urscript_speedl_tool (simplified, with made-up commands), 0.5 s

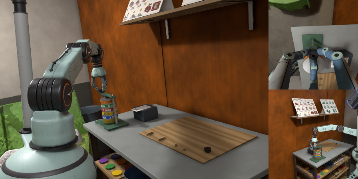R -244 285 1553, 1 100 6, 100 -1 -3, 21, tips 0 -18 146, 17 10 147, -14 11 146. Base. Camera 498, -2 19 98, 99 12 0

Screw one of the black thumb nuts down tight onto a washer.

speedl(in_tool([0.000, -0.001, 0.000, 0.00, 0.00, 2.03]), a=5)
rq_move(244)
set_thumb([0.000, 0.000, 0.000])
set_index([0.000, 0.000, 0.000])
set_middle([-0.003, -0.002, 0.002])
set_base([0.000, 0.000, 0.000])
